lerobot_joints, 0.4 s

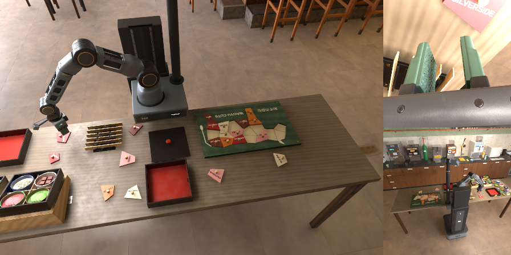R joints 78 47 92 0 41 -23, 161 -489 87, 0 1 -100, -83 -56 -1, 32. Torso joints 564. Base. Camera 1135 42 1148, -63 11 -77, 18 98 0
{"j1.pos": 78.4, "j2.pos": 46.9, "j3.pos": 92.3, "j4.pos": 0.3, "j5.pos": 41.3, "j6.pos": -22.7, "grip.pos": 34, "t1.pos": 564.4, "forward.pos": 0.0, "left.pos": 0.0, "turn_left.pos": 0.0}

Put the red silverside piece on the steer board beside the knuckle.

{"j1.pos": 83.7, "j2.pos": 54.9, "j3.pos": 85.0, "j4.pos": 0.0, "j5.pos": 40.3, "j6.pos": -26.9, "grip.pos": 34, "t1.pos": 564.5, "forward.pos": 0.0, "left.pos": 0.0, "turn_left.pos": 0.0}
